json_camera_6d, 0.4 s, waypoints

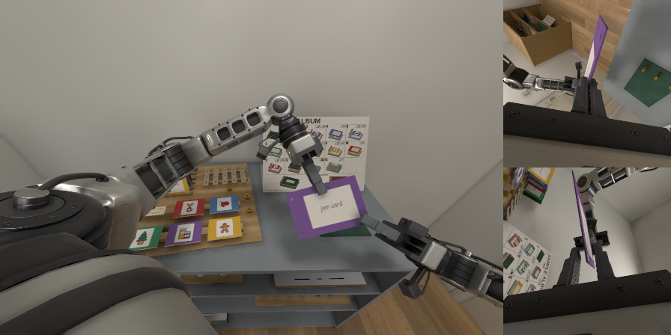R 246 113 373, -87 -48 13, -13 -4 -99, 22. L 158 49 387, 43 90 -9, 12 4 99, 1. Base. Camera 504, 0 -80 -60
{"right": {"position": [0.246, 0.113, 0.373], "rotation": [-0.480, 0.877, 0.027, -0.128, -0.040, -0.991], "gripper": 0.022}, "left": {"position": [0.158, 0.049, 0.387], "rotation": [-0.894, 0.439, 0.095, 0.124, 0.040, 0.991], "gripper": 0.001}, "base": [0.000, 0.000, 0.000]}

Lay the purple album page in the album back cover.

{"right": {"position": [0.246, 0.112, 0.373], "rotation": [-0.480, 0.877, 0.026, -0.129, -0.040, -0.991], "gripper": 0.000}, "left": {"position": [0.158, 0.049, 0.387], "rotation": [-0.894, 0.439, 0.095, 0.125, 0.039, 0.991], "gripper": 0.000}, "base": [0.000, 0.000, 0.000]}
